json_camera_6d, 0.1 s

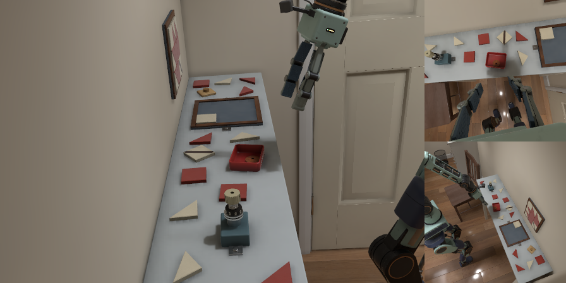R 177 -102 984, -30 88 38, -15 -43 89, 70. Base. Camera 518, -8 -89 -44
{"arm": {"position": [0.177, -0.102, 0.984], "rotation": [-0.944, -0.208, -0.255, -0.146, -0.430, 0.891], "gripper": 0.070}, "base": [0.000, 0.000, 0.000]}

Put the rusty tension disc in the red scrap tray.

{"done": true}
